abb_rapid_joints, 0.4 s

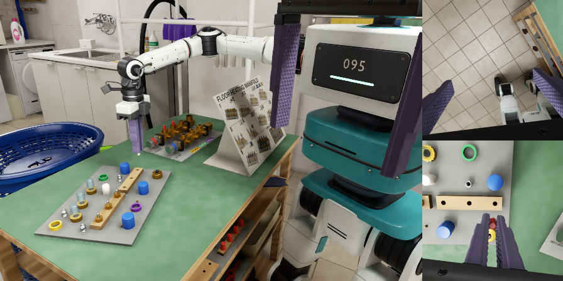R joints 103 74 -114 83 -85 78 -122, 450 -510 909, 1 0 -100, -76 -65 0, 11. L joints 115 31 -81 79 -72 115 -127, 474 183 1207, 0 0 -100, 0 -100 0, 128. Torso joints 387. Base. Camera 737 354 1328, -51 -76 -41, -83 55 1
T_ROB_R: MoveAbsJ [102.8,73.5,-114.4,83.4,-85.2,78.1,-122.0], vmax, fine, tool0;
T_ROB_R: g_MoveTo 10.9;
T_ROB_L: MoveAbsJ [115.3,31.4,-81.0,78.6,-71.5,115.2,-126.9], vmax, fine, tool0;
T_ROB_L: g_MoveTo 128.0;
Set_torso [387.1];
Set_base [0.0,0.0,0.0];

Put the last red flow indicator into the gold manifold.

T_ROB_R: MoveAbsJ [105.1,88.2,-111.9,87.3,-89.1,83.5,-120.4], vmax, fine, tool0;
T_ROB_R: g_MoveTo 7.9;
Set_base [0.0,0.1,0.0];
